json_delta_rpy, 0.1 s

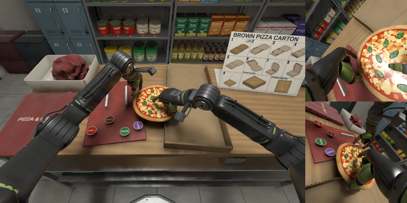R 481 -49 93, 14 17 -98, 66 72 22, 74, tips 15 -14 121, 15 105 123, 6 44 74, -10 40 66, -21 39 60. L 587 74 89, -17 4 -98, -97 19 17, 40, tips 10 -9 123, 21 -85 126, 7 -44 74, -10 -41 66, -21 -39 60. Base. Head 0 49. Camera 103 -1 576, 66 0 -75, 0 -100 0

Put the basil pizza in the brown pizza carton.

{"right": {"position": {"x": -7.1, "y": -17.0, "z": 0.0}, "rotation": {"roll": 0.0, "pitch": -0.2, "yaw": -0.5}, "grip": 0.61}, "left": {"position": {"x": -6.4, "y": -18.5, "z": 0.2}, "rotation": {"roll": 0.0, "pitch": 0.0, "yaw": -0.5}, "grip": 0.45, "thumb": {"thumb_x": -0.1, "thumb_y": 2.3, "thumb_z": 0.0}}}
